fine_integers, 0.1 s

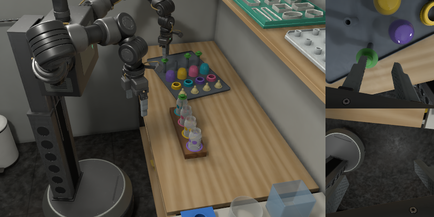R 394 -361 1180, 0 1 -100, 53 -85 0, 110. L 463 457 944, 0 -1 -100, -28 -96 1, 42. Base. Camera 532 -1271 1855, -4 79 -61, 100 5 1
39365,-36093,117954,-30132,-8724,-58,11000,46255,45741,94350,31030,-4375,9,4232,0,0,0

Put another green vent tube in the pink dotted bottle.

39408,-36118,117969,-30137,-8728,-59,11000,45635,48194,94034,31076,-4358,-13,4232,-18,0,-6
